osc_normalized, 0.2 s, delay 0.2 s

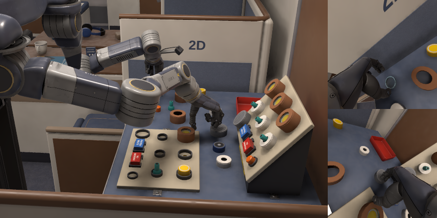R 541 175 46, 0 0 -100, 88 48 0, 58, tips 21 13 124, 23 86 126, 6 87 125, -10 41 66, -21 39 59. L 359 504 55, 0 -1 -100, 0 -100 1, 57, tips 15 -11 125, 23 -82 125, 6 -83 125, -10 -40 66, -21 -39 59. Base. Camera 489 -989 699, -6 89 -46, 100 7 0

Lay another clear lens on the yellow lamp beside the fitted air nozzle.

[-0.179, -0.033, -0.002, 0.013, -0.002, 0.216, -0.34, -0.007, -0.021, -0.001, 0.000, 0.000, 0.000, 0.000, 0.000, 0.000, 0.000, 0.000, 0.000, 0.000, 0.000, 0.000, -0.003, -0.001, 0.002, 0.000, 0.000, 0.000, -0.20, 0.000, 0.000, 0.000, 0.000, 0.000, 0.000, 0.000, 0.000, 0.000, 0.000, 0.000, 0.000, 0.000, 0.000, 0.000, 0.000, 0.000, 0.000]
